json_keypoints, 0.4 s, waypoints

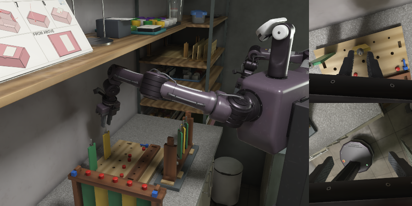R 440 -344 233, 5 29 -96, 11 -95 -28, 110. L 653 434 223, 28 5 -96, 18 -98 0, 25. Base. Camera -476 1026 828, 73 -58 -37, -62 -78 0
{"right": {"points": [433.4, -378.6, 347.2, 432.6, -281.8, 251.0, 446.9, -405.6, 214.1]}, "left": {"points": [619.8, 428.3, 338.2, 657.4, 412.0, 223.2, 649.3, 455.9, 223.0]}, "base": [0.0, 0.0, 0.000]}

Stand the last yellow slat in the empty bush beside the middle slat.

{"right": {"points": [433.9, -378.7, 347.0, 433.0, -281.8, 250.9, 447.2, -405.6, 213.8]}, "left": {"points": [628.3, 429.6, 307.9, 665.7, 413.3, 192.9, 657.6, 457.2, 192.7]}}
